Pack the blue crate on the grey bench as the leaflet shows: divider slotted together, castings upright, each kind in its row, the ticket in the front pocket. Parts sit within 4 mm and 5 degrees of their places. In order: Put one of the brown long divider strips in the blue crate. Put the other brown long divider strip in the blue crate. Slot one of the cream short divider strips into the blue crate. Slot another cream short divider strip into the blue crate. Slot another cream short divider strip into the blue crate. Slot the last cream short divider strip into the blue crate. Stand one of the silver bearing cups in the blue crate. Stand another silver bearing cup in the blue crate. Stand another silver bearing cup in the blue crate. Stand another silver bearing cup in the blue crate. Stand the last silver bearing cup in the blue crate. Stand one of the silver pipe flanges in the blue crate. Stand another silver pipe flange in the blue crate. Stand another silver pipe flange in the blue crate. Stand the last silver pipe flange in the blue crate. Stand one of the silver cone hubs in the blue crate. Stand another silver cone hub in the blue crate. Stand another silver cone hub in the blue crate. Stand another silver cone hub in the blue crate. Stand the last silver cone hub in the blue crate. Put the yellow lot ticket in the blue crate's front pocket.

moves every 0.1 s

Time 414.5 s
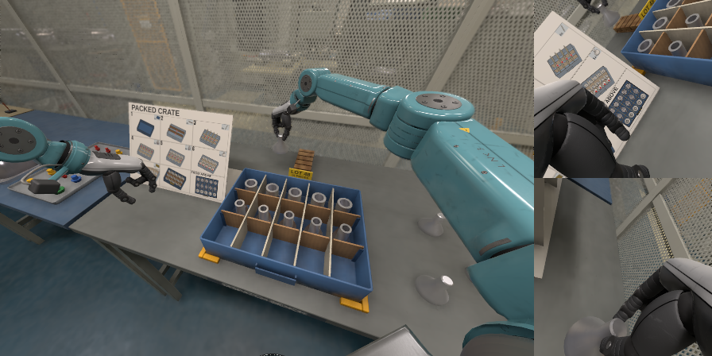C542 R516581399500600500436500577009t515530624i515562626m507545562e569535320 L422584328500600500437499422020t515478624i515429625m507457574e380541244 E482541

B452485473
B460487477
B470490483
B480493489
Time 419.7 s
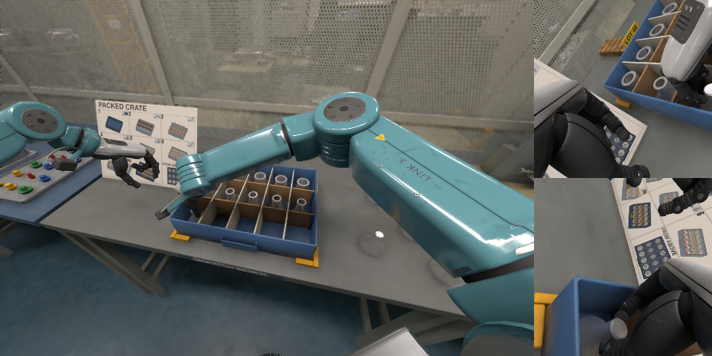C542 R448607333500600500435500576011t515528624i515563626m507545562e534535316 L417584342500600500437500422020t515478624i515429625m507457574e387543256 E482541

R500485500t500497500i499503500
R501470500t500498500i499504500m500500502
R507461498500499500500t500501500i500503500
R516461497500497500500t500501500m500499507
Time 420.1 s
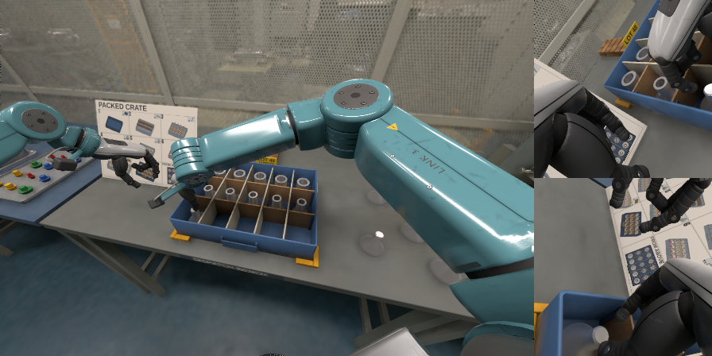C542 R450596332500600500435500576016t515525624i515568626m507545564e537529316 L417584342500600500437500422020t515478624i515429625m507457574e388543256 E482541

R533473494499494500500m500499504e537479505
R548486490499492500500i500499500m500499507e551484506
R558495487500490500500m500500505e560490504
R562500486500489499500m500500505
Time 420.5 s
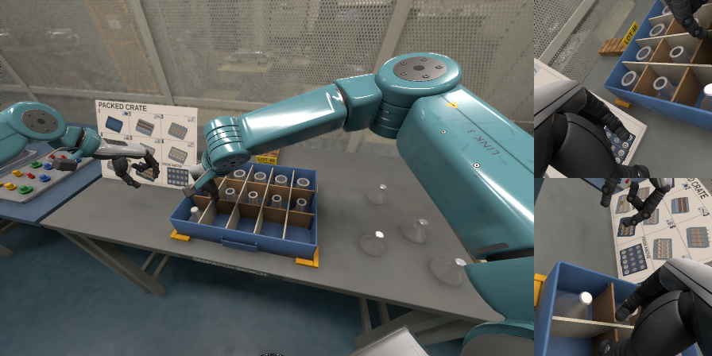C542 R465588329500600500428500570015t515526624i515568626m507543570e558522318 L417585342500600500437500422020t515478624i515429625m507457574e388542256 E482541

R563501486499489499500
R562501486499489499500
R562501486499489499500e568503481
R563501486499489499500e569504473
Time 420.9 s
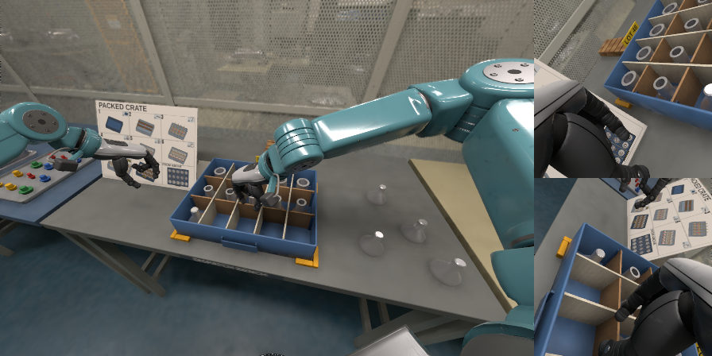C542 R491588323500600501418499557014t515526624i515567626m507543574e587524314 L417585342500600500437500422020t515478624i515429625m507457574e387543256 E482541

R563500486499489500500
R562500486499489500500
R563501486499489499500
R562501486499489499500
